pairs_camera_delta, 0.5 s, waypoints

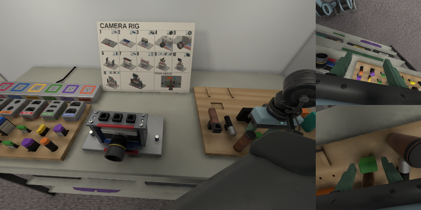R 342 105 464, 1 69 72, -100 -4 5, 57. L -349 124 145, 0 69 72, -100 2 -2, 70. Base. Head -27 47. Camera 461, 0 -69 -73

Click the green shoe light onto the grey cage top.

R: position x=+0 y=+0 z=+0 rotation rx=+0.0 ry=+0.0 rz=+0.0 grip=-57 | L: position x=+0 y=+0 z=+0 | base forward=+0 left=+0 turn_left=+0.0
